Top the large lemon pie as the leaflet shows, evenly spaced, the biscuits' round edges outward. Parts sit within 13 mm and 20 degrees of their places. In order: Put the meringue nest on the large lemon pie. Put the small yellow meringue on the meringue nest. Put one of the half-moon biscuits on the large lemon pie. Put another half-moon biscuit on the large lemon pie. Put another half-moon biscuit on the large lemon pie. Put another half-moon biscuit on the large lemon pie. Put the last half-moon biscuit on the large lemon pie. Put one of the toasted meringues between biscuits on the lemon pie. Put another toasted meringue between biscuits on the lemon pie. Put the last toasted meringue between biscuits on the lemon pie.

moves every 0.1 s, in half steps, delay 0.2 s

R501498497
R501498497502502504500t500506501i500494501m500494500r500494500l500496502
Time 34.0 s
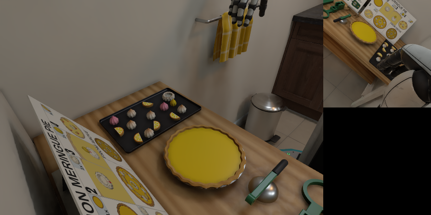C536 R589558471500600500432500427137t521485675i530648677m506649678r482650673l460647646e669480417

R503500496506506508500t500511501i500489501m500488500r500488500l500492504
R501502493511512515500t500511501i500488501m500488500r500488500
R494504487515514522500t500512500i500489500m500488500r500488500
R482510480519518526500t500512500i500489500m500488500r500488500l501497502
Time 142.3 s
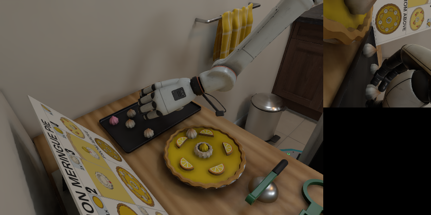C536 R485621404443564551425483436029t521541677i530592678m506591677r482587673l461589655e617506398

R549454417499488498500
R555464405496488497500
R557472402496488495500
R558478399497486495500
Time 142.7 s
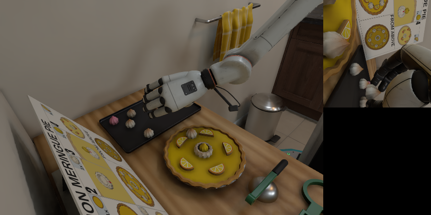C536 R492609390440565546429483432028t520542676i530592678m506591677r482587673l461589655e627497394

R556482400497486495500
R558488399496486495500
R557494402496486495500t500503499
R558496399496486495500
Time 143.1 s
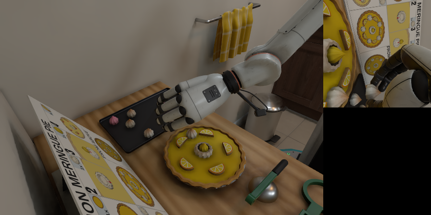C536 R505604366437568538436483425028t520542676i530592678m506591677r482587673l461589655e638491388

R554500404497488495500
R548506415497488495500
R537512434498490496500
R525518455497494499500
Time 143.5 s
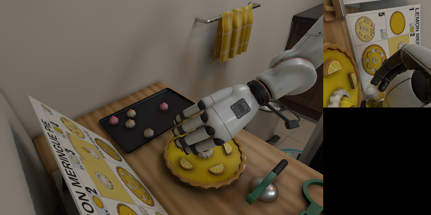C536 R516604344436571531443483420028t519542676i530592678m506591677r482587673l461589655e643489383

R515516475497496499500
hold
hold
hold
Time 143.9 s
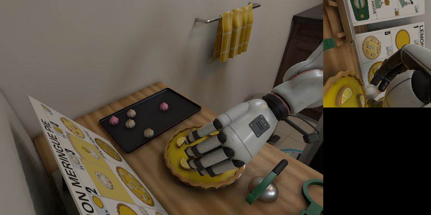C536 R521608335436571527446483417028t519542676i530592678m506591677r482587673l461589655e642490380

R501510502499498498500
R500522500
R500528500
R501524502500498500500
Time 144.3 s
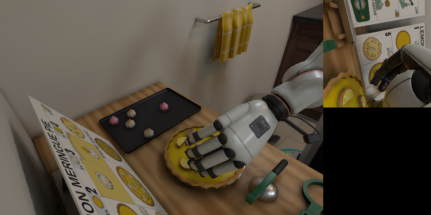C536 R521608335436572527447483417028t519542676i530592678m506591677r482587673l461589655e642490380

R501520502
R501514502500500500500t500502500i500498500
R501508502t500501500i500499500
R501502502t500499500i500501500m500501500r500501500l500501500
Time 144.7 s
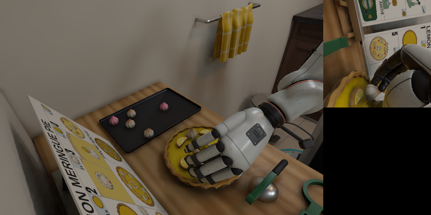C536 R521615335436572526447484417028t519542676i530592678m506591677r482587673l461589655e638492379

Rt500499500m500502500r500502500l500502500
Rt500498500i500503500m500503500r500503500l500503500
hold
hold
